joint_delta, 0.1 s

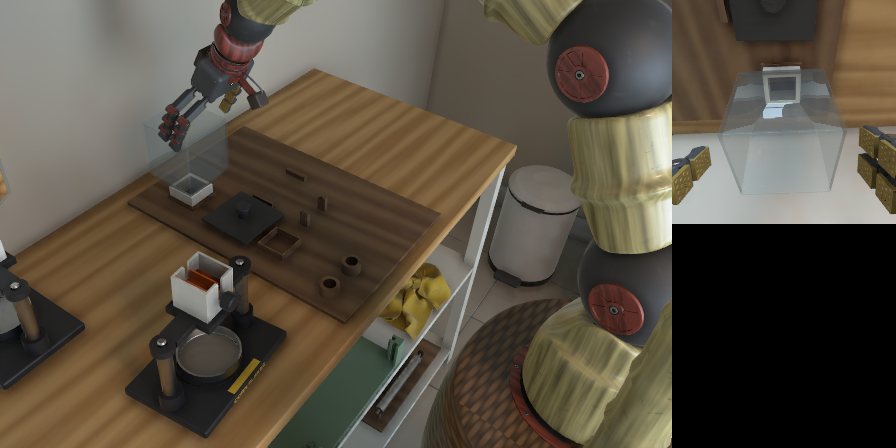R joints 6 29 31 70 18 24 -29, 825 -53 1011, 46 7 -89, -15 99 0, 132. Torso joints 295. Camera -21 565 1674, 48 -59 -65, -74 -67 6

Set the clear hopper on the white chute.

R497529502479507485500470
